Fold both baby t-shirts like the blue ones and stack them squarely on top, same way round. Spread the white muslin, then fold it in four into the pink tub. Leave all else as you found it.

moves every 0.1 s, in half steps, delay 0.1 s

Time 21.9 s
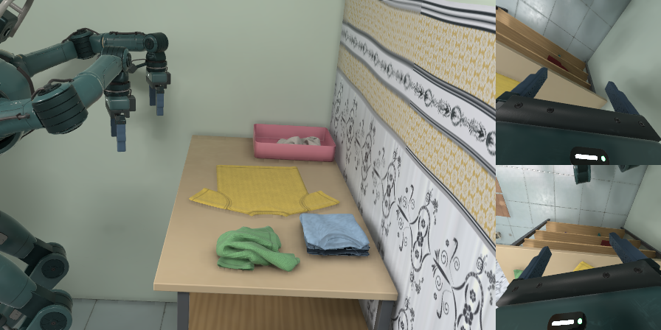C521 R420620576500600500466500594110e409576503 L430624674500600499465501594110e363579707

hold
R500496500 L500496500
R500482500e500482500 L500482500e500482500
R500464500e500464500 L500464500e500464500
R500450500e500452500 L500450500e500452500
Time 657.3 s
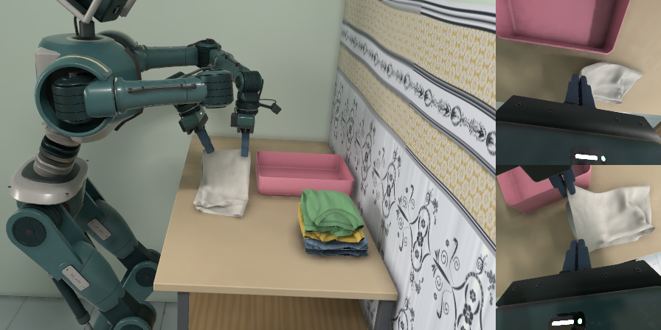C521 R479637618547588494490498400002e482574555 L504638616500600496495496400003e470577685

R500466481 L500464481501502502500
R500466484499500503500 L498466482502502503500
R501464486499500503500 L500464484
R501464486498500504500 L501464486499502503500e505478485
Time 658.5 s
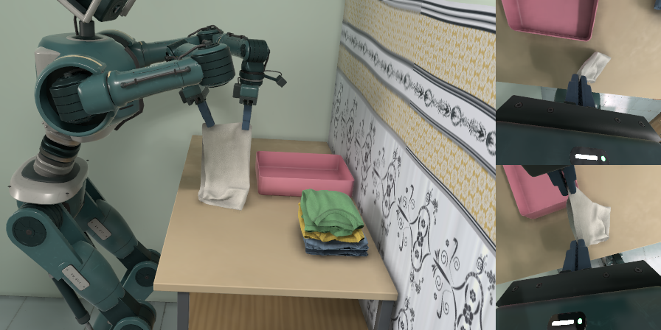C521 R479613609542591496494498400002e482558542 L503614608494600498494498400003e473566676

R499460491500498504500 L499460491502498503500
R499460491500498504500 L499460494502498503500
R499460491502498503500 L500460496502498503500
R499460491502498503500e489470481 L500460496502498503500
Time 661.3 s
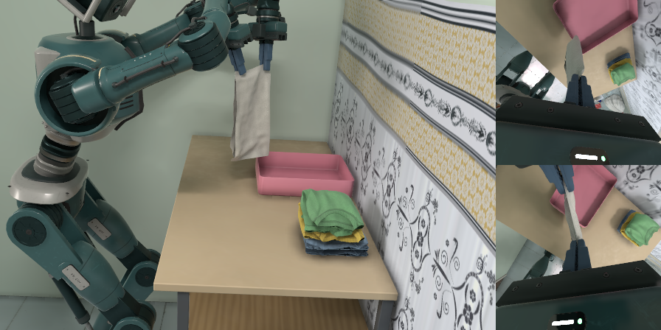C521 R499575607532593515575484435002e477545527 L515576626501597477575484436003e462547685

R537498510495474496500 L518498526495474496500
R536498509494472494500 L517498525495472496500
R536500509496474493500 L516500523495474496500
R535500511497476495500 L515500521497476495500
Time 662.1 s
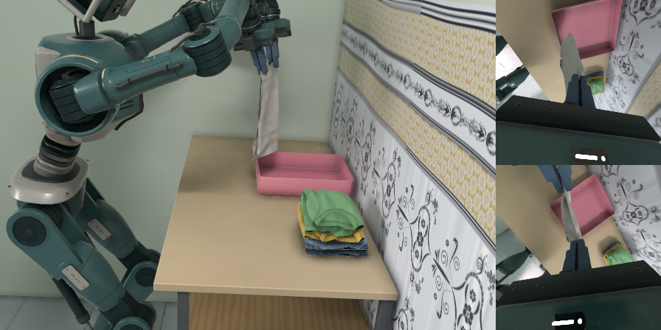C521 R514575611533592521591475467002e479549531 L522576635518595475591474468003e458549693

R535500511499476494500 L517500520499476494500
R536500513499478494500 L516500518499478494500
R534500514498478492500 L513502518496478493500
R535502516496476493500 L514502519496476493500
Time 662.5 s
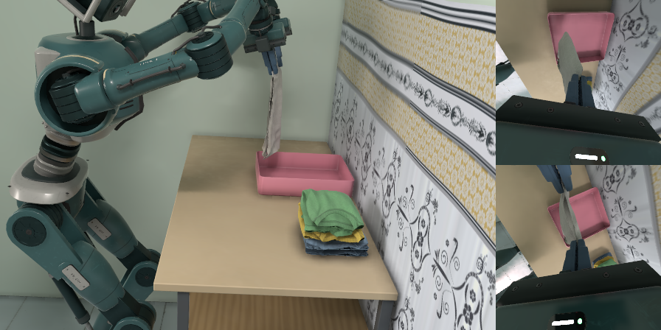C521 R522575614533591526594471483002e480551533 L526576639526594478594470484003e456549695

R535502516499476494500 L513502518497476495500
R533502512499478494500 L512502516499478494500
R521502508500486496500 L508500509500486496500
hold
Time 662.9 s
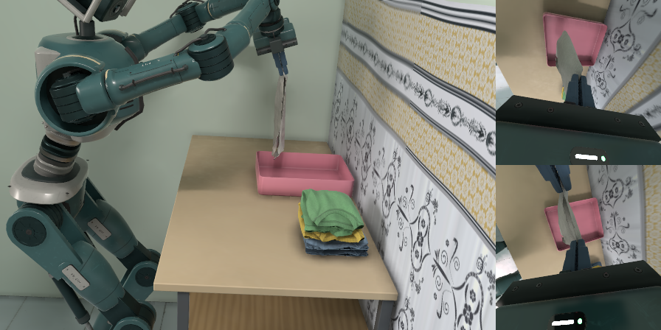C521 R528576617532590530594466499002e480553537 L528577643534592480594466500003e454550698

hold
hold
hold
hold
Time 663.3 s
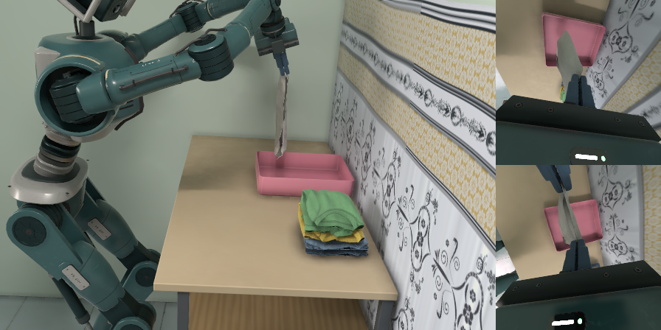C521 R529576617532590530594466500002e481553538 L528576643534592481594466501003e454550698

hold
hold
hold
hold
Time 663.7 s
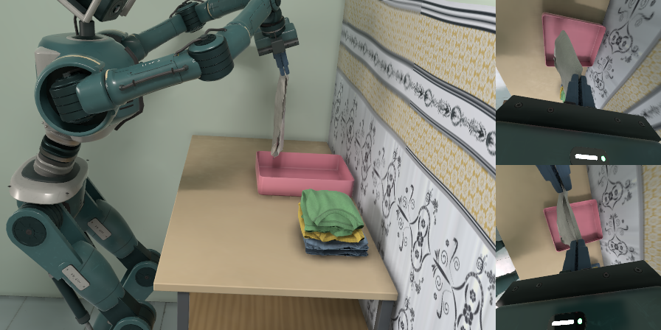C521 R529576617532590530594466500002e481553538 L528576643534592481594466500003e454550698

hold
hold
hold
hold
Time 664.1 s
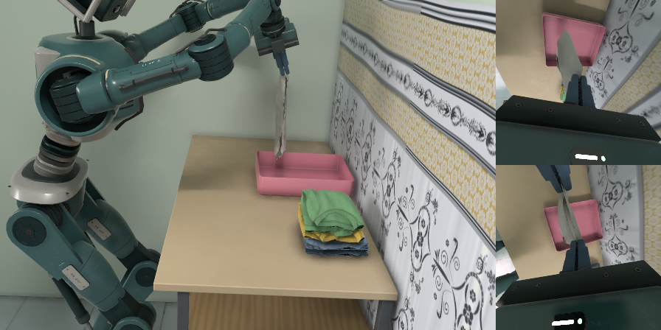C521 R529576617532590530594466500002e481553538 L528576643534592481594466500003e454550698

hold
hold
hold
hold
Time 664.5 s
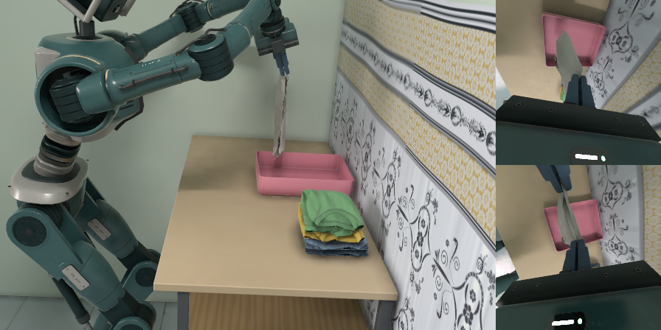C521 R529576617532590530594466500002e481553538 L528576643534592481594466500003e454550698

hold
R498514501 L498514501
R498528501 L498530501
R500536500 L498538501
R500536500 L499534503
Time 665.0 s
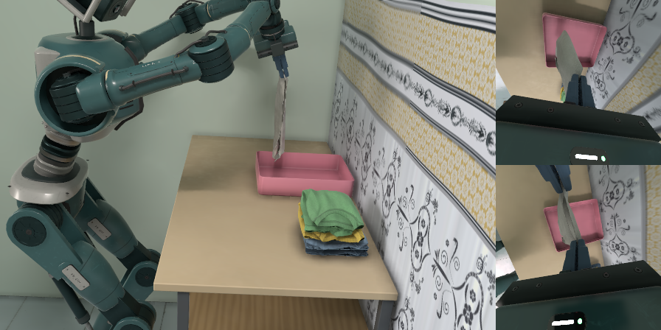C521 R528579617532590530594466500002e481554537 L528579643534592481594466500003e454551699

R498534501 L498534501
R498534501 L498534501e497506507
R500532500 L500532500
R499532498 L500530500
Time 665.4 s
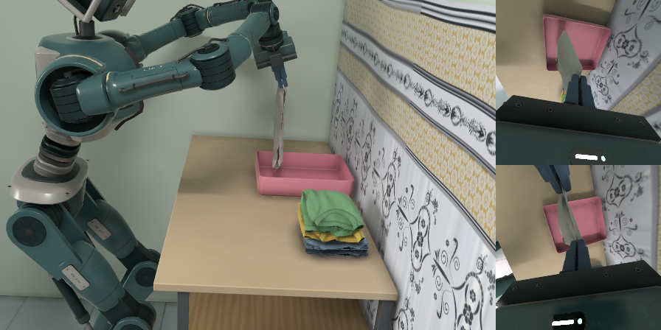C521 R528586617532590530594466500002e482558535 L528587643534592481594466500003e454554701

R499532498 L500532500
R500530500 L501530502
R500530500 L498530501
R500530500 L500528500
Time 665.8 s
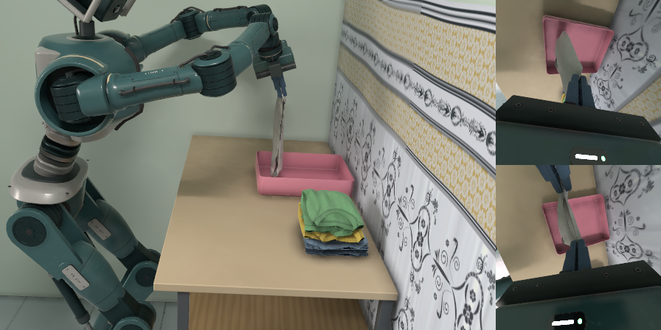C521 R528592617532590530594466500002e483561534 L528593643534592481594466500003e453556702

R503528501499500498500 L503528501
R507528500 L507528500499500498500
R513528499500500496500 L513528502500498496500
R518526498 L517526501
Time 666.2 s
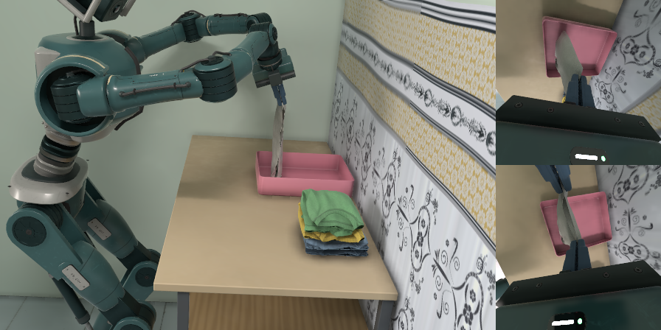C521 R529598617533590530594465500002e484564533 L528599643534592481594465500003e454559703

R521524499 L519526500501500497500
R521526499501500497500 L521524499
R522526501500500496500 L522526501500500496500
R521524499500500496500 L522522501
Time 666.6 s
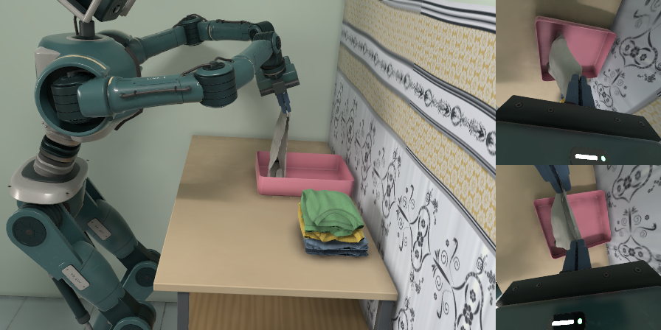C521 R533604617535589530593464500002e484567533 L532605643536591481593463501003e455562702

R522522501500500496500 L522524501500500496500e507502493
R523526500500500496500 L523524500501500495500e509504492
R523526500501498495500 L523522500e509508492
R524524502 L523524500501498497500
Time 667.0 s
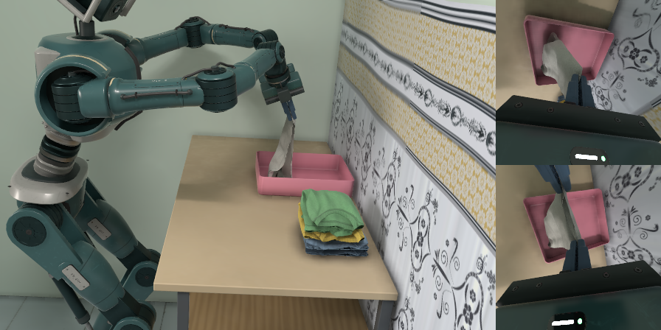C521 R537609617537588530592461500002e485570534 L537610643539590481592460501003e457563701

R526522500501500497500 L526524500500500496500
R526522500500500496500 L526524500501500495500
R526522500501500495500 L526522500501500495500
R525524499501500495500 L525522499
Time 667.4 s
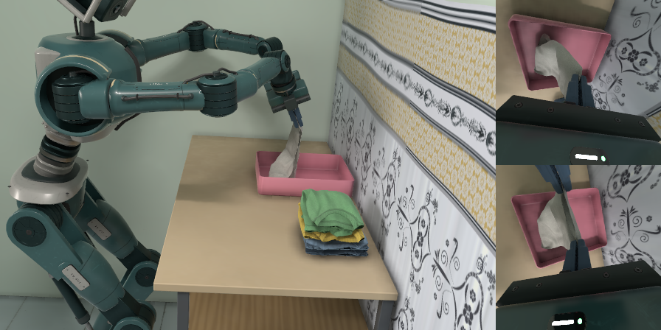C521 R543614617540587531591458501002e485573536 L542615643542589482591458501003e459566699

R525524499501500495500 L525524499500500496500
R523524500 L524522502501498495500
R522522501500500496500 L522522501
R522524501500500496500 L523522500500500496500
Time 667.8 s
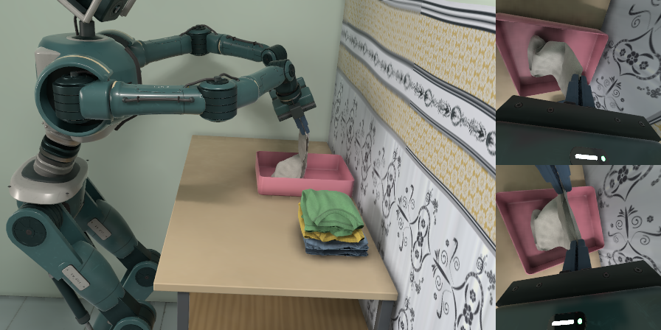C521 R548619617542585531589455500002e485576537 L547620643544588483589455501003e462569697

R522522501501500495500 L522524501500500496500
R523522500 L522522501501500495500
R523522500502500496500 L521522499
R522524501501500495500 L521522499500500496500
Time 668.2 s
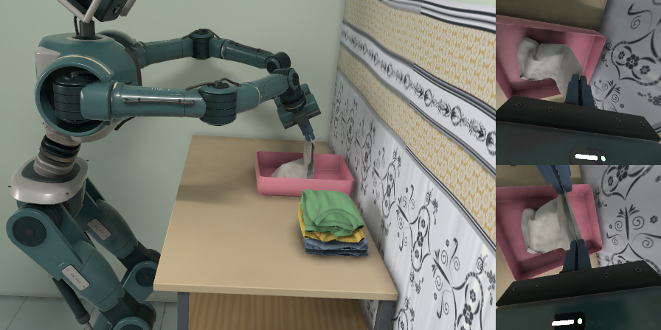C521 R552624618545584532588453500002e485579539 L552625644547587483588452501003e464571694

R522522501 L522522501500498496500
R519522500500498496500 L522522501501498495500e509506488
R521522499 L521524499
R521522499501500495500 L521522499500500496500
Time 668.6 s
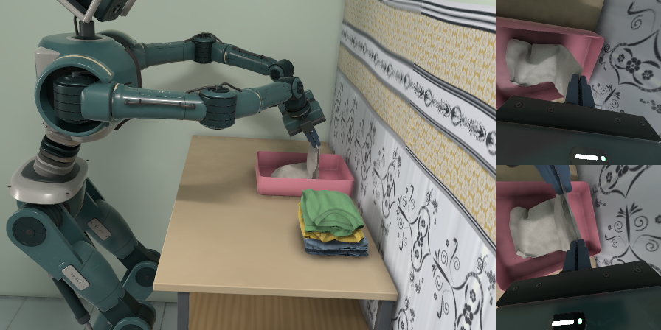C521 R557629618547582532587450500002e485582541 L556629644550585484587450501003e466574692

R522520501 L522522501500500496500
R519522500500500496500 L519520500501500495500
R512514500 L512512500
hold
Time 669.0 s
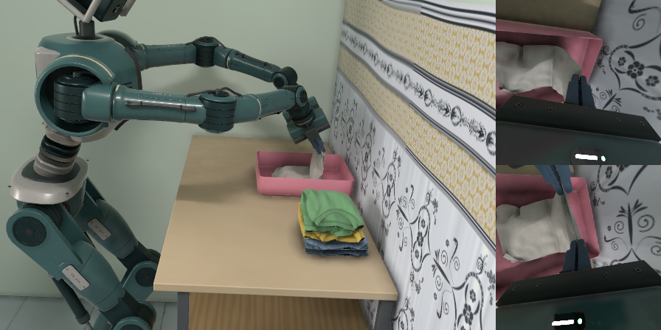C521 R561633618549581533585448500002e484585544 L560634643552584484585447501003e467576689

hold
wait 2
R498502501 L497504499
R497504499501500502500 L493506500499500503500
R495508499 L491508501
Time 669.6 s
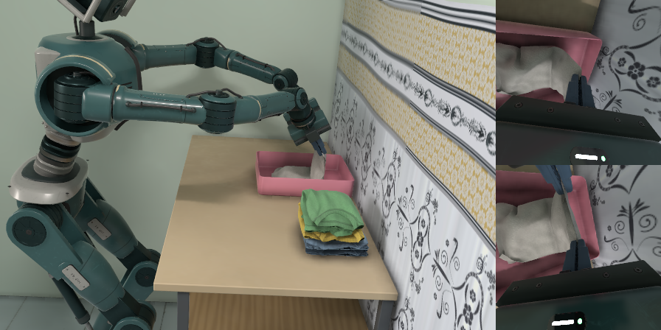C521 R561634618550580533585447500002e484585544 L561635643553584485585447501003e468577689

R493508500 L491508501
R491510501 L488508500
R491510501499500503500 L487510501501500502500
R490510499 L487510501499500503500
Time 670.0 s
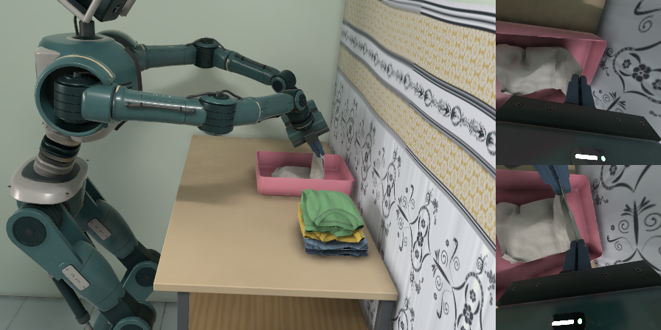C521 R560636618549581533585448500002e484586543 L559636644552584484585448501003e467577690

R487510498499500503500 L486510499498500504500
R483510499499500503500 L483510499498500504500
R481510500499500505500 L479510501500500504500
R479510501 L479510501500500504500
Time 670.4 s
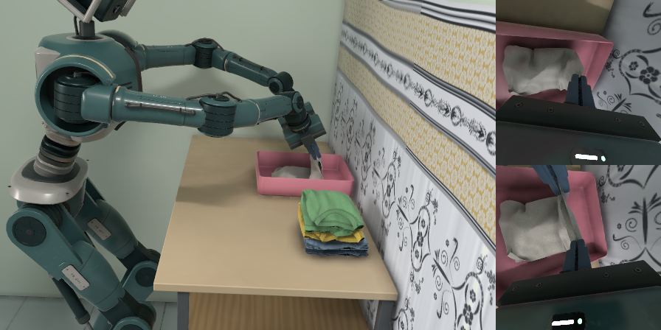C521 R557638618547582533587450500002e484587541 L556638643550585484587450501003e466578692

R478512499498502504500 L479510501500500504500
R477512497498502504500 L478512499
R478512499 L477512500498502504500
R477512500500500504500 L477512500498502504500e494494509
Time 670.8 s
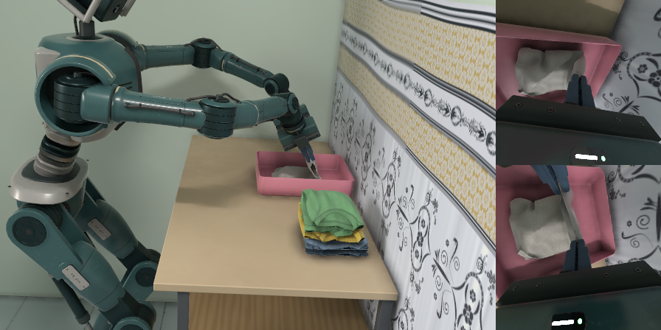C521 R552640617545584531588453500002e485587539 L551641643547587484588452501003e464578695

R478512499499500505500 L479512501499500505500e492494510
R480512498499500505500 L481512500500500504500
R481512500 L479514501499500505500
R481516500499500505500 L479514501
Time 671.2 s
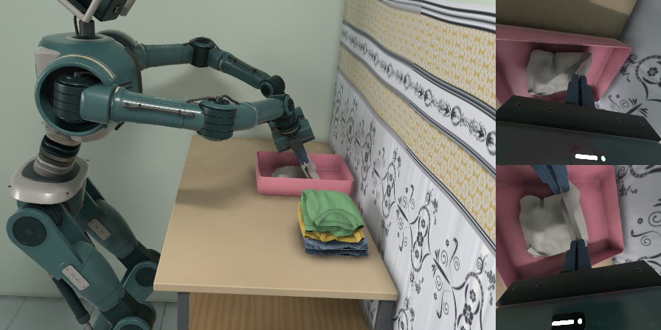C521 R548642617542585531590455500002e485588538 L547643643544588483589455501003e463578696

R481514500499500505500 L481512500499500505500
R479514501499500505500 L481514500
R480514498 L481514500500502504500
R481516500499500505500 L481516500499502505500
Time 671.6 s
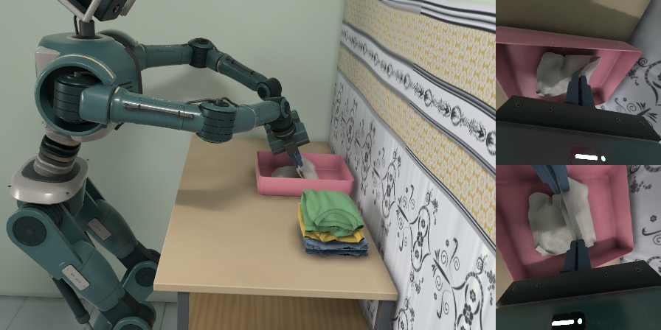C521 R544645617540587531591458500002e484589537 L543646643542589482591458501003e462579698

R481516500499500505500 L481514500499500505500
R481516500499500505500 L479516501499500505500
R483514499 L482514502500500504500
R490508499499502503500 L488510500
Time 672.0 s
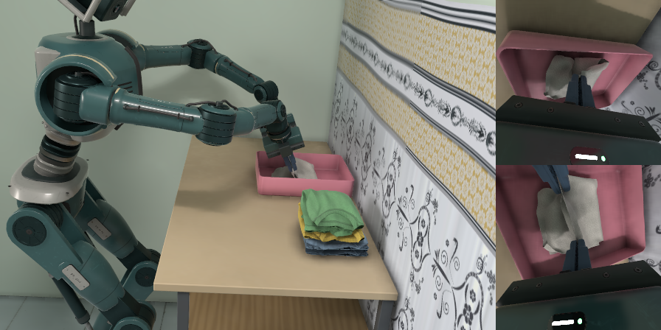C521 R540648617537588530592462501002e484590536 L539649643538590481592461501003e461580699

hold
hold
R500500500 L501500502
hold
R496502500 L498502501499500503500
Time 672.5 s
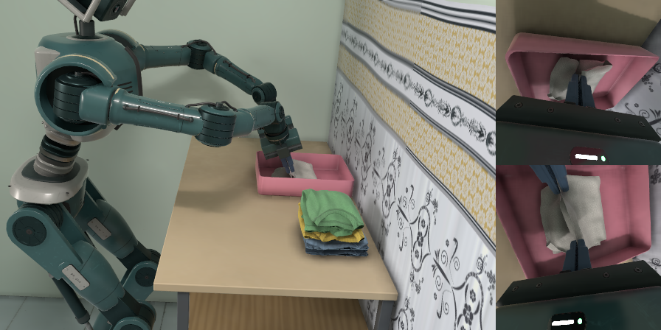C521 R539649617536589530593463500002e484590536 L537650643537591481593462501003e460580699

R493506500499500503500 L493504500
R490508499500500504500 L490506499499500503500
R490508499500500504500 L490508499499500503500
R487508498 L489510502500500504500
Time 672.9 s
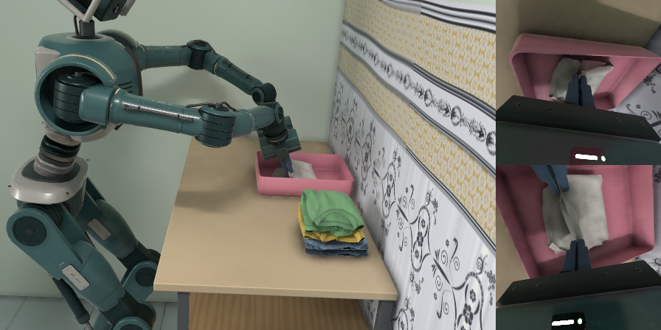C521 R537650617534589530593464500002e484591536 L536651643536591481593464501003e460581699

R486510499499500503500 L487510501
R486510499499500503500 L487510501499500503500
R486510499500498504500 L488510500499500503500
R488510500 L488510500500500504500
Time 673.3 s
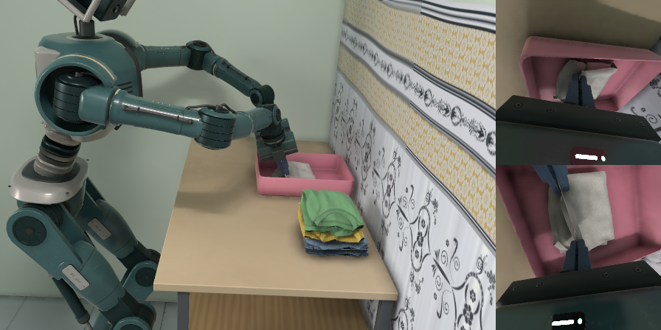C521 R535652617533590530594466500002e484592535 L533653643534592481594466501003e460581700

R490510499499500503500 L488508500
R490508499498500504500 L490506499500500504500
R491506501 L493506500
R496504500499500503500 L496504500
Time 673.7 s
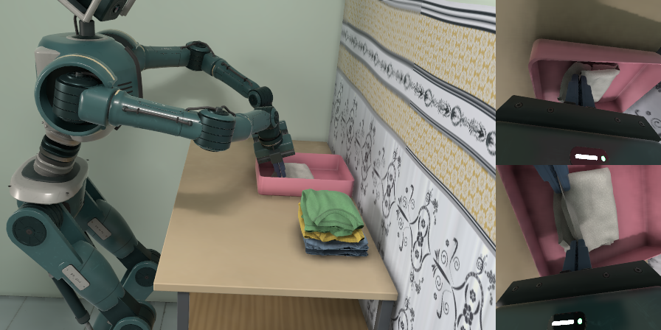C521 R532654617530591530595468501002e484593534 L531655643531593481595468501003e459582700

hold
hold
hold
R497500499500500500510 L498500501500500500504
